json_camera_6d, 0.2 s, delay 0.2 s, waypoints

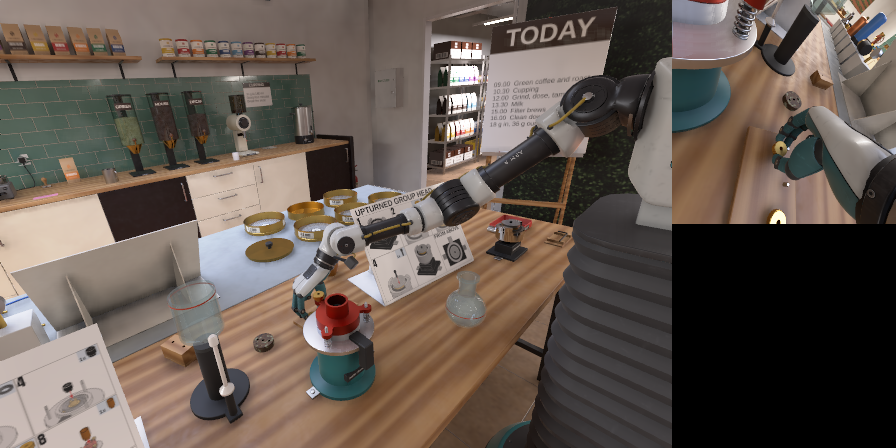R -65 245 861, 7 92 37, -87 24 -42, 18, tips 15 30 124, 23 63 125, 6 62 125, -10 40 62, -21 40 56. Base. Camera 1380, -7 -92 -37
{"arm": {"position": [-0.065, 0.245, 0.861], "rotation": [0.479, 0.297, -0.826, -0.875, 0.241, -0.420], "gripper": 0.018, "thumb": [0.015, 0.030, 0.124], "index": [0.023, 0.063, 0.125], "middle": [0.006, 0.062, 0.125], "ring": [-0.010, 0.040, 0.062], "little": [-0.021, 0.040, 0.056]}, "base": [0.000, 0.000, 0.000]}

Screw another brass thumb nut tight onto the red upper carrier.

{"arm": {"position": [-0.073, 0.183, 0.808], "rotation": [0.470, 0.297, -0.831, -0.879, 0.238, -0.413], "gripper": 0.003, "thumb": [0.016, 0.040, 0.121], "index": [0.023, 0.056, 0.123], "middle": [0.006, 0.057, 0.123], "ring": [-0.010, 0.041, 0.058], "little": [-0.021, 0.040, 0.053]}, "base": [0.000, 0.000, 0.001]}
